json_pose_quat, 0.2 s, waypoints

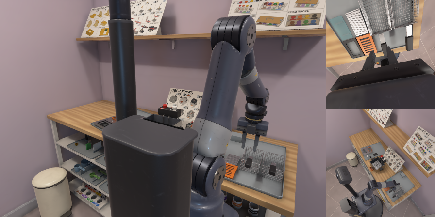R 436 -57 154, 0 1 -100, 5 -100 -1, 34. Base. Camera -371 -178 563, 78 55 -31, 58 -82 0
{"arm": {"position": [0.436, -0.057, 0.154], "rotation": [0.003, -1.000, -0.027, -0.002], "gripper": 0.034}, "base": [0.000, 0.000, 0.000]}

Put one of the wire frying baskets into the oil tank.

{"arm": {"position": [0.433, -0.112, 0.151], "rotation": [-0.002, -1.000, -0.023, -0.002]}}
